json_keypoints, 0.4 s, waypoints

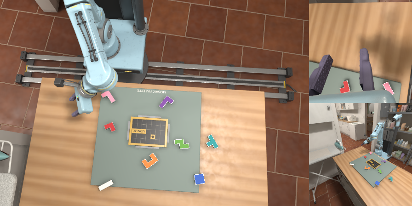R 453 1 170, 30 -68 -67, -94 -33 -9, 50. Base. Camera 633 323 1028, -22 -2 -98, -8 100 -1
{"arm": {"points": [416.8, 82.4, 250.7, 485.5, 12.5, 173.1, 419.6, -10.5, 167.1]}, "base": [0.0, 0.0, 0.000]}

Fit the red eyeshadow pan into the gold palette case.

{"arm": {"points": [461.5, 207.8, 146.9, 537.9, 140.2, 74.8, 476.2, 107.1, 74.3]}}
